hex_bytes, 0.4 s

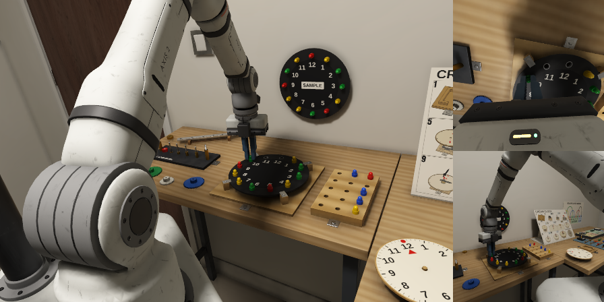R 15 425 845, 0 100 0, 95 0 -31, 9. Base. Camera 475, -6 43 90, 99 13 0

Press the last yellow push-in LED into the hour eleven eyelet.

8008007F9800800800C93800800800
